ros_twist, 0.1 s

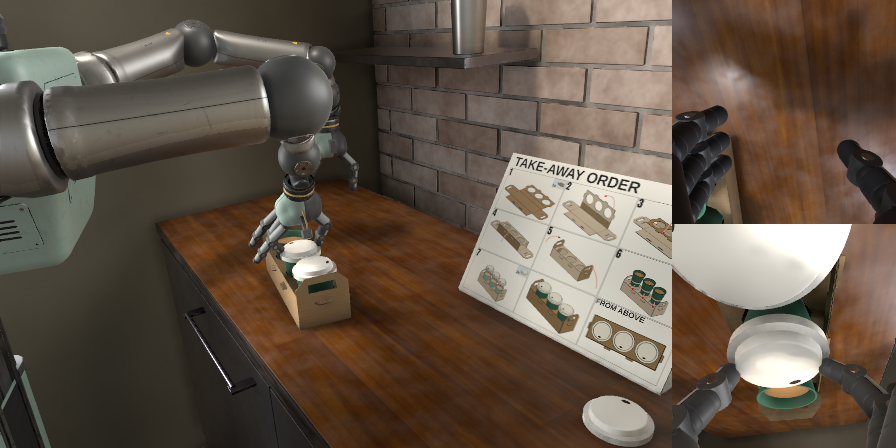R 469 208 1015, -3 43 -90, -100 -6 1, 64, tips 0 -46 145, 23 91 138, 0 36 146, -23 91 138. L 606 443 1051, 0 0 -100, 100 0 0, 89, tips 0 54 145, 23 -54 147, 0 -53 147, -23 -52 147. Base. Camera 321 -831 1452, 21 91 -36, 96 -25 -8

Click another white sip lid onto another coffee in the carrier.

right_twist: {linear: {x: -0.004, y: -0.002, z: 0.003}, angular: {x: 0.00, y: 0.00, z: 0.00}}
right_gripper: {position: 0.066}
right_thumb: {thumb_x: 0.000, thumb_y: 0.000, thumb_z: 0.000}
right_index: {index_x: 0.000, index_y: 0.000, index_z: 0.000}
right_middle: {middle_x: 0.000, middle_y: 0.010, middle_z: 0.001}
right_ring: {ring_x: 0.000, ring_y: 0.000, ring_z: 0.000}
left_twist: {linear: {x: -0.003, y: -0.002, z: 0.003}, angular: {x: 0.00, y: 0.00, z: 0.00}}
left_gripper: {position: 0.090}
left_thumb: {thumb_x: 0.000, thumb_y: 0.000, thumb_z: 0.000}
left_index: {index_x: 0.000, index_y: 0.000, index_z: 0.000}
left_middle: {middle_x: 0.000, middle_y: 0.000, middle_z: 0.000}
left_ring: {ring_x: 0.000, ring_y: 0.000, ring_z: 0.000}
cmd_vel: {linear: {x: 0.000, y: 0.000}, angular: {z: 0.00}}
